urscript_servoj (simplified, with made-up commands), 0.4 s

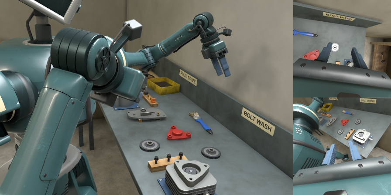R joints 63 32 -22 127 -67 88 3, 298 -47 414, -13 83 -54, 99 6 -14, 37. L joints 0 79 36 107 -102 102 46, 398 520 335, 46 8 -88, 56 -80 23, 56. Torso joints 457. Base. Camera 549 -493 606, -39 84 -37, 90 44 5
right: servoj([1.1038, 0.5601, -0.3893, 2.2080, -1.1723, 1.5396, 0.0519])
right: rq_move(170)
left: servoj([0.0073, 1.3751, 0.6319, 1.8604, -1.7759, 1.7716, 0.8053])
left: rq_move(125)
set_torso([0.457])
set_base([0.000, 0.000, 0.0000])

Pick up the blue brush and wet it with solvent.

right: servoj([1.1067, 0.5593, -0.3896, 2.2064, -1.1712, 1.5402, 0.0535])
right: rq_move(191)
left: servoj([-0.1211, 1.3827, 0.4970, 1.6922, -1.9419, 1.7471, 1.1730])
set_base([0.000, 0.000, 0.0002])
